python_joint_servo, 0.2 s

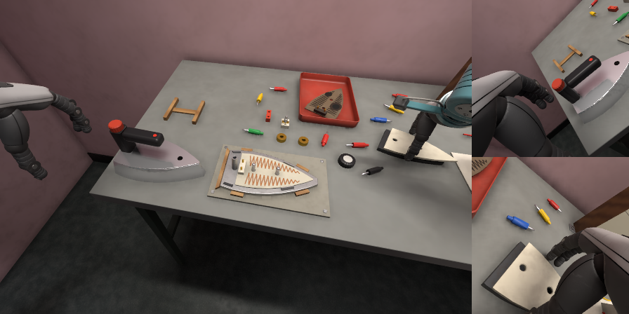R joints 124 77 -116 117 52 -81 86, 519 -450 829, -5 -6 -100, 74 -68 0, 80, tips 15 -1 124, 24 94 125, 7 95 125. L joints 98 70 -62 134 76 -81 46, 480 244 938, 0 0 -100, -96 29 0, 84, tips 15 3 124, 24 -96 125, 7 -97 125. Torso joints 157. Base. Camera 214 -8 1202, 63 -7 -77, -10 -99 0
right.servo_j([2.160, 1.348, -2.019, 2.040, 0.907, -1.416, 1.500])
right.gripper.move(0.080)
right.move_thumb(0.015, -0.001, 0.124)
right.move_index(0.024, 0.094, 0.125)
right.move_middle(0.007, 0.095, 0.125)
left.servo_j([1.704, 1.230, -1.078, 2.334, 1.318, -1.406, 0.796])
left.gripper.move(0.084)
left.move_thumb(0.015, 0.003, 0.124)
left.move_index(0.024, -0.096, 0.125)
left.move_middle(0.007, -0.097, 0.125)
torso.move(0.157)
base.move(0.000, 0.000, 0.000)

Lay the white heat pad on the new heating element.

right.gripper.move(0.070)
right.move_thumb(0.015, 0.004, 0.124)
right.move_index(0.024, 0.088, 0.125)
right.move_middle(0.007, 0.090, 0.125)
